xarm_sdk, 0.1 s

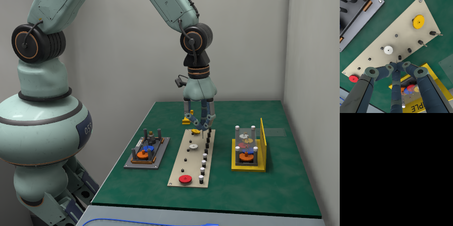R 461 -137 82, 1 0 -100, 98 18 1, 0, tips 0 -6 147, 7 4 147, -8 4 147. Base. Camera 426 -980 475, -6 92 -38, 100 3 -8
arm.set_servo_cartesian([461.4, -136.9, 81.5, 179.7, 0.2, 100.6])
arm.set_gripper_position(0)
arm.move_thumb(0.0, -6.1, 146.8)
arm.move_index(6.9, 3.8, 147.2)
arm.move_middle(-7.7, 4.4, 146.7)
base.move(0.0, 0.0, 0.0)

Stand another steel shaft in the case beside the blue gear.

arm.set_servo_cartesian([432.2, -139.1, 98.5, 180.2, 0.2, 109.6])
arm.move_thumb(0.0, -2.9, 145.6)
arm.move_index(2.3, 1.2, 144.8)
arm.move_middle(-3.9, 2.7, 145.2)
base.move(-0.1, -0.1, 0.0)
